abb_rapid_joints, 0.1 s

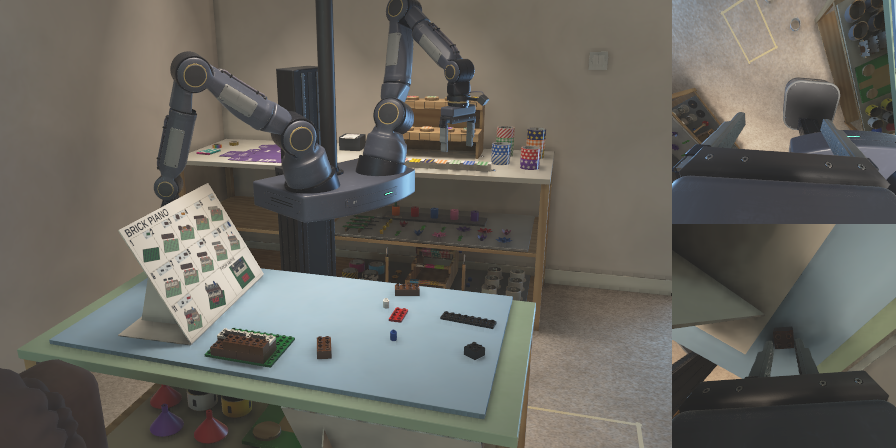R joints 107 36 -1 109 23 17 -113, -57 -544 60, 0 0 -100, -28 -96 0, 31. L joints 25 -9 20 132 -20 56 7, 271 264 317, 0 0 -100, 0 -100 0, 110. Torso joints 581. Base. Camera 1549 -1301 719, -73 61 -31, 65 76 -3
T_ROB_R: MoveAbsJ [107.2,36.3,-1.0,109.0,23.5,17.1,-113.3], vmax, fine, tool0;
T_ROB_R: g_MoveTo 30.6;
T_ROB_L: MoveAbsJ [25.0,-8.8,20.5,132.0,-20.4,56.4,6.7], vmax, fine, tool0;
T_ROB_L: g_MoveTo 110.0;
Set_torso [581.1];
Set_base [0.0,0.0,0.0];

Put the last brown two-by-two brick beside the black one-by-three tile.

T_ROB_R: MoveAbsJ [107.6,37.4,-0.5,108.6,23.6,16.2,-113.6], vmax, fine, tool0;
Set_base [0.2,0.2,0.0];
